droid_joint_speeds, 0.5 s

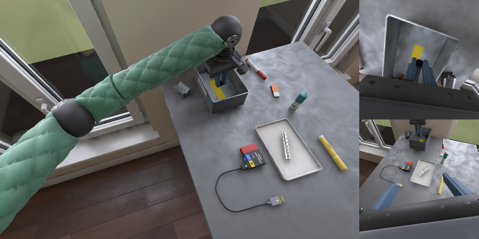R joints -19 73 40 120 -69 66 -44, 609 -520 245, 53 62 -57, 83 -51 22, 110. L joints 75 5 -63 67 64 -101 93, 929 -131 87, 6 -5 -100, -63 77 -8, 15. Torso joints 548. Camera 441 -154 604, 48 21 -85, 30 -95 -6

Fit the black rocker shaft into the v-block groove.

[0.00, 0.00, 0.00, -0.01, 0.00, 0.00, -0.01, 0.00, -0.20, 0.42, 0.15, 0.65, -0.11, 0.15, 0.53, 1.00, -0.001]
